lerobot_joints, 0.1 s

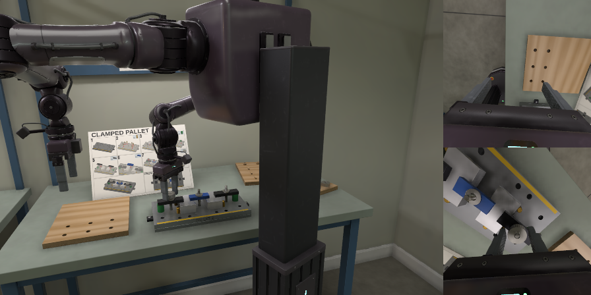R joints 66 -5 -102 78 -75 -22 149, 343 99 91, 0 0 -100, -40 92 0, 44. L joints 99 90 -111 117 -79 -6 3, 346 410 226, 0 0 -100, 91 -41 0, 102. Torso joints 921. Base. Camera -537 547 525, 76 -59 -27, -62 -79 -2
{"right_j1.pos": 65.8, "right_j2.pos": -4.8, "right_j3.pos": -102.0, "right_j4.pos": 78.1, "right_j5.pos": -75.3, "right_j6.pos": -21.8, "right_j7.pos": 149.1, "right_grip.pos": 40, "left_j1.pos": 99.3, "left_j2.pos": 90.2, "left_j3.pos": -111.4, "left_j4.pos": 117.2, "left_j5.pos": -79.2, "left_j6.pos": -5.8, "left_j7.pos": 2.6, "left_grip.pos": 92, "t1.pos": 920.6, "forward.pos": 0.0, "left.pos": 0.0, "turn_left.pos": 0.0}

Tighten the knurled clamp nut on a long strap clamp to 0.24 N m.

{"right_j1.pos": 67.3, "right_j2.pos": -5.3, "right_j3.pos": -103.6, "right_j4.pos": 78.4, "right_j5.pos": -74.3, "right_j6.pos": -20.1, "right_j7.pos": 138.6, "right_grip.pos": 45, "left_j1.pos": 99.3, "left_j2.pos": 90.1, "left_j3.pos": -111.4, "left_j4.pos": 117.1, "left_j5.pos": -79.2, "left_j6.pos": -5.7, "left_j7.pos": 2.6, "left_grip.pos": 92, "t1.pos": 920.7, "forward.pos": 0.0, "left.pos": 0.0, "turn_left.pos": 0.0}
